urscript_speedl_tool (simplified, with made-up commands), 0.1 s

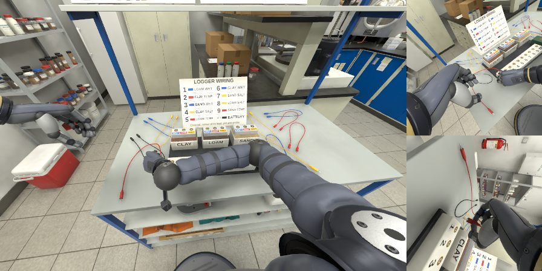R -170 467 347, 14 61 78, -99 10 11, 0, tips 18 36 106, 19 56 108, 6 45 63, -10 42 56, -22 42 51. L -337 266 276, 34 94 -6, -19 0 -98, 26, tips 15 -26 124, 21 -67 125, 4 -67 125, -12 -68 122, -28 -70 109. Base. Head -19 43. Camera 569, 0 68 73, 100 0 0

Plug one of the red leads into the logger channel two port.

right: speedl(in_tool([-0.102, -0.145, 0.075, 0.02, -0.42, 0.28]), a=5)
right: rq_move(255)
right: set_thumb([0.000, 0.000, 0.000])
right: set_index([0.000, 0.000, 0.000])
right: set_middle([0.000, 0.000, 0.000])
right: set_ring([0.000, 0.000, 0.000])
right: set_little([0.000, 0.000, 0.000])
left: speedl(in_tool([0.000, 0.000, 0.000, 0.00, 0.00, 0.00]), a=5)
left: rq_move(187)
left: set_thumb([0.000, 0.000, 0.000])
left: set_index([0.000, 0.000, 0.000])
left: set_middle([0.000, 0.000, 0.000])
left: set_ring([0.000, 0.000, 0.000])
left: set_little([0.000, 0.000, 0.000])
set_base([0.000, 0.000, 0.00])
set_head([0.00, 0.00])
